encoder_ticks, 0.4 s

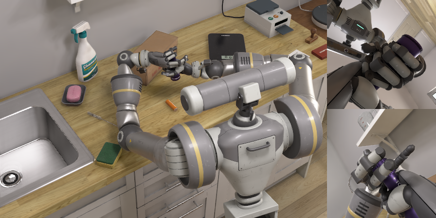R joints 106 36 -97 103 59 13 99, 603 100 208, -32 94 -13, 90 34 27, 0, tips 5 46 95, 16 35 77, 5 31 62, -7 22 59, -14 24 65. L joints 74 17 -23 73 137 -92 -154, 631 24 261, 18 -96 20, 98 17 -4, 65, tips 12 -1 105, 20 -78 105, 5 -78 105, -8 -34 55, -18 -33 50. Torso joints 196. Camera -750 573 1335, 70 -24 -67, -34 -94 -1
3253,2460,939,3223,2721,2198,3170,0,5,46,95,16,35,77,5,31,62,-7,22,59,-14,24,65,2894,2246,1789,2882,3609,996,301,65,12,-1,105,20,-78,105,5,-78,105,-8,-34,55,-18,-33,50,196

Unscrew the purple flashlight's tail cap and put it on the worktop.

3254,2461,938,3223,2720,2198,3171,0,13,71,78,15,32,76,6,28,58,-8,23,52,-13,23,59,2898,2233,1784,2874,3600,1001,299,65,13,-1,104,20,-78,105,5,-78,105,-8,-34,55,-18,-32,50,196
